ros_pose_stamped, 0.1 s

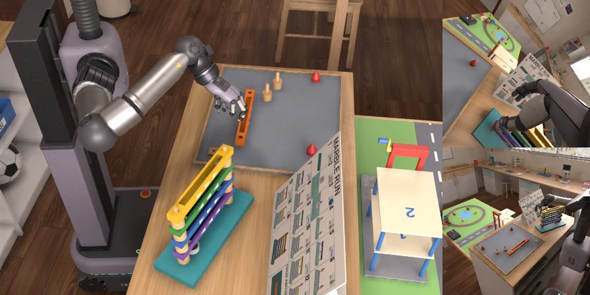R 447 -281 1081, 1 1 -100, 89 -46 0, 43, tips 13 12 105, 20 68 105, 5 67 106, -9 34 56. Base. Camera 447 -1278 1961, -2 70 -71, 100 -1 -3
pose: {position: {x: 0.4466, y: -0.2812, z: 1.0813}, orientation: {x: -0.855, y: -0.519, z: -0.005, w: 0.002}}
gripper: {position: 0.0433}
thumb: {thumb_x: 0.0126, thumb_y: 0.0116, thumb_z: 0.1047}
index: {index_x: 0.0198, index_y: 0.0677, index_z: 0.1052}
middle: {middle_x: 0.0049, middle_y: 0.0674, middle_z: 0.1056}
ring: {ring_x: -0.0086, ring_y: 0.0340, ring_z: 0.0557}
base: {forward: 0.0000, left: 0.0000, turn_left: 0.000}

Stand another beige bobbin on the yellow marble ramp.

pose: {position: {x: 0.4730, y: -0.2098, z: 1.0702}, orientation: {x: -0.853, y: -0.522, z: -0.005, w: 0.003}}
gripper: {position: 0.0432}
thumb: {thumb_x: 0.0129, thumb_y: 0.0111, thumb_z: 0.1047}
index: {index_x: 0.0194, index_y: 0.0677, index_z: 0.1052}
middle: {middle_x: 0.0049, middle_y: 0.0676, middle_z: 0.1057}
base: {forward: 0.0000, left: 0.0002, turn_left: 0.000}
